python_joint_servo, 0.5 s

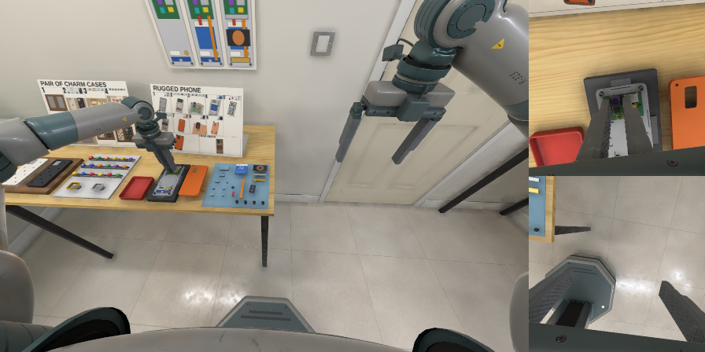R joints 91 46 -59 123 -71 115 -98, 467 -234 1088, 0 0 -100, 0 -100 0, 128. L joints 87 56 -96 88 -92 81 -148, 640 430 841, 0 0 -100, 1 -100 0, 18. Torso joints 656. Base. Camera 134 5 1379, 66 3 -75, 5 -100 0
right.servo_j([1.591, 0.800, -1.037, 2.147, -1.239, 2.012, -1.716])
right.gripper.move(0.128)
left.servo_j([1.519, 0.979, -1.679, 1.532, -1.599, 1.417, -2.577])
left.gripper.move(0.018)
torso.move(0.656)
base.move(0.000, 0.000, 0.000)

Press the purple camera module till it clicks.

right.servo_j([1.583, 0.802, -1.040, 2.153, -1.247, 2.007, -1.716])
left.servo_j([1.528, 0.963, -1.686, 1.502, -1.590, 1.417, -2.591])
torso.move(0.661)
base.move(0.000, 0.000, 0.001)
